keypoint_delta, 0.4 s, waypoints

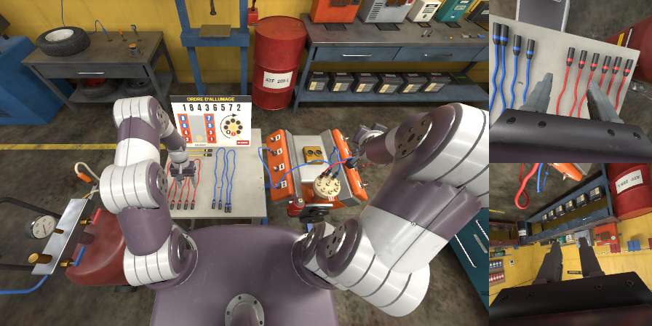R 428 478 431, 46 51 73, -85 0 53, 30. L -259 756 368, -1 96 -28, -100 -2 -3, 56. Base. Head 0 57. Camera 1751, 0 84 54, 100 0 0

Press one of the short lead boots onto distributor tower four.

R500500500 L499572503504489469504485465 B500500500
